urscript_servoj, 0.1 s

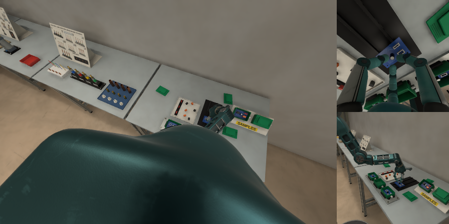R joints 22 19 75 29 -66 130, 519 -130 57, 0 -1 -100, -93 -37 1, 21, tips 0 -19 153, 16 9 153, -16 9 152. Torso joints 836. Base. Camera 85 27 859, 39 19 -90, 43 -90 0
servoj([0.3909, 0.3249, 1.3055, 0.5041, -1.1437, 2.2738])
rq_move(218)
set_thumb([0.000, -0.019, 0.153])
set_index([0.016, 0.009, 0.153])
set_middle([-0.016, 0.009, 0.152])
set_torso([0.836])
set_base([0.000, 0.000, 0.0000])

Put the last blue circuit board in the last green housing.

servoj([0.3895, 0.3274, 1.2439, 0.5239, -1.0910, 2.2371])
set_index([0.017, 0.009, 0.153])
set_middle([-0.015, 0.009, 0.152])
